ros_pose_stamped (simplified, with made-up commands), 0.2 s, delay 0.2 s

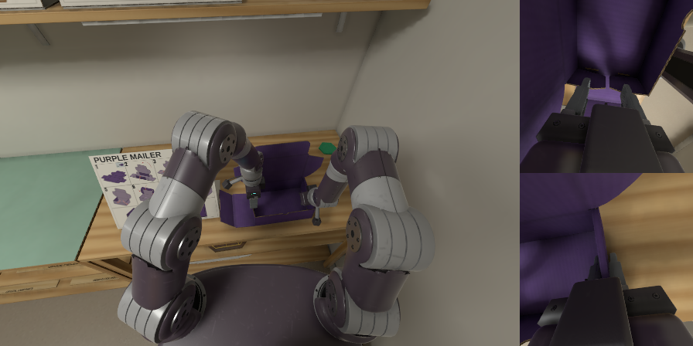R 458 -198 29, 52 4 -85, 16 -99 5, 15. L 421 29 83, 0 0 -100, -99 -14 0, 58. Base. Head 0 52. Camera 12 1 764, 62 0 -79, 0 -100 0
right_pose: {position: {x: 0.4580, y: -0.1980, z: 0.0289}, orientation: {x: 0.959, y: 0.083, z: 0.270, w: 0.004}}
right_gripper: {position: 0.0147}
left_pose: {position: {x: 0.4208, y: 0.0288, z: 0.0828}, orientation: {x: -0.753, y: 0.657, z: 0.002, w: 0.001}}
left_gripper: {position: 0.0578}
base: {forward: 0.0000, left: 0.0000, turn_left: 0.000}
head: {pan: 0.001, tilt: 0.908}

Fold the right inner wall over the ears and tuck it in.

right_pose: {position: {x: 0.4586, y: -0.1980, z: 0.0156}, orientation: {x: 0.957, y: 0.084, z: 0.279, w: 0.010}}
right_gripper: {position: 0.0096}
left_pose: {position: {x: 0.4185, y: 0.0286, z: 0.0728}, orientation: {x: -0.752, y: 0.659, z: 0.009, w: -0.009}}
left_gripper: {position: 0.0586}
base: {forward: -0.0001, left: 0.0000, turn_left: 0.000}
